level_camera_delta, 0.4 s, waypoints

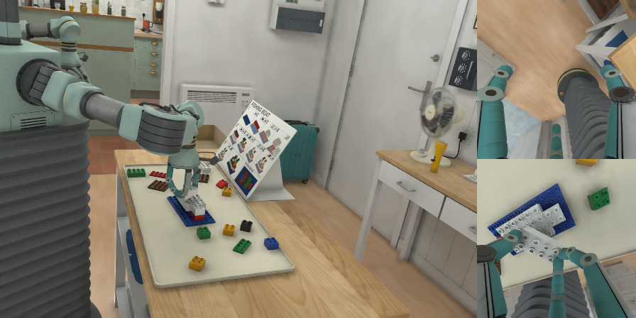R -107 554 1141, 0 100 0, -52 0 -85, 40, tips 0 -67 146, 5 7 146, -5 7 146. L -667 418 1756, 0 100 0, 100 0 7, 142, tips 0 82 147, 71 -41 147, -71 -41 147. Base. Camera 648, 4 35 94, 99 -12 0

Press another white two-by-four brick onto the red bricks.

R478500575499544500498t500534498i474480476m525481476 L500500500500500500500 B500500500
